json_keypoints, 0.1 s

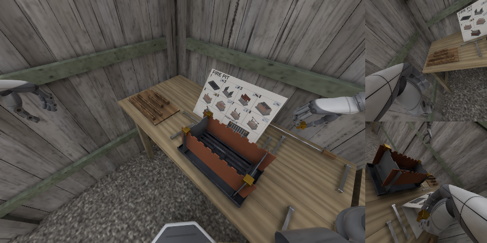R 463 -521 212, 20 5 -98, 40 91 13, 22, tips 16 32 134, 26 69 135, 7 71 135, -11 65 132. L 496 447 302, 0 0 -100, -97 26 0, 39, tips 14 -23 134, 25 -78 136, 6 -78 135, -11 -80 131. Base. Camera 134 -6 603, 69 -5 -72, -7 -100 0
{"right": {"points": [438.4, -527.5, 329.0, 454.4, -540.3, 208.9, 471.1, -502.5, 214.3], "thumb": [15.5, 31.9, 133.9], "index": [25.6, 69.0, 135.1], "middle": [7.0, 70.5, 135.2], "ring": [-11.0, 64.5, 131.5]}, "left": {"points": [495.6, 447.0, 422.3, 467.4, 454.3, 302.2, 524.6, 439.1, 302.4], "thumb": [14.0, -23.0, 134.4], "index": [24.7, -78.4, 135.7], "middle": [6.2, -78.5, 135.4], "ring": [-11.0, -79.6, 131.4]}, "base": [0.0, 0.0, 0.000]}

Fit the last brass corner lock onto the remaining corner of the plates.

{"right": {"points": [424.6, -505.1, 335.0, 444.2, -506.7, 215.9, 450.6, -480.9, 219.6], "thumb": [12.5, 46.9, 128.9], "index": [24.6, 63.0, 133.1], "middle": [6.0, 63.5, 132.2]}, "left": {"points": [495.3, 447.1, 422.4, 467.0, 454.3, 302.3, 524.4, 439.0, 302.5], "thumb": [14.0, -23.2, 134.4], "index": [24.1, -78.8, 135.5], "ring": [-11.1, -79.5, 131.4]}}
